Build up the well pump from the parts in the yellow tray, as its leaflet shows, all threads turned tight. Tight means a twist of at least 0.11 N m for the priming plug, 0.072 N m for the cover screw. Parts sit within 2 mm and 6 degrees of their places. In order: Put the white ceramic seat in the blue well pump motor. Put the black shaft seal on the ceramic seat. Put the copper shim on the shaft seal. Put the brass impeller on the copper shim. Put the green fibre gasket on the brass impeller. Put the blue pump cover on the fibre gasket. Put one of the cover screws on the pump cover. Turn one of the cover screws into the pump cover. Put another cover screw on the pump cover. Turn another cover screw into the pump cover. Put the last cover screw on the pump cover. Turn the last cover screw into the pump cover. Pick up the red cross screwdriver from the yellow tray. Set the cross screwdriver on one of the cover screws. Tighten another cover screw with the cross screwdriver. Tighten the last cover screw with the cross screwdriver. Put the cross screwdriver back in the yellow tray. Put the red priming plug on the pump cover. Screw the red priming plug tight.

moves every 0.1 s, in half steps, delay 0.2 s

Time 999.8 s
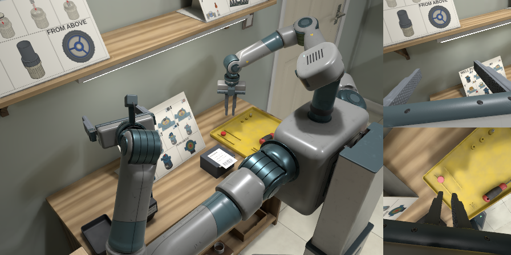C537 R545748599500600499600500497021e623647606 L443637445456528585589503545128e463696356

R581548600500418500500e570564510
R581548600502420500500e562548504
R579548600502422500500e550542502
R579548598502424500500e544538501
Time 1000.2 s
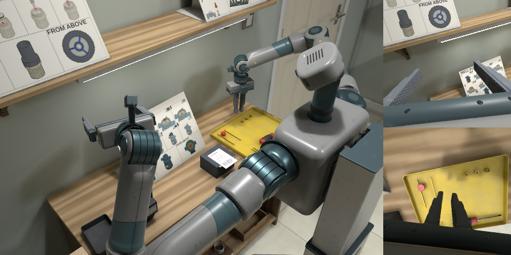C537 R558757616500600499590500544021e637658609 L443637445456528585589503545128e463696356

R577548596500428500500e540538499
R571550586500434500500e528536499
R558550572500440502500
R540548549502458500500
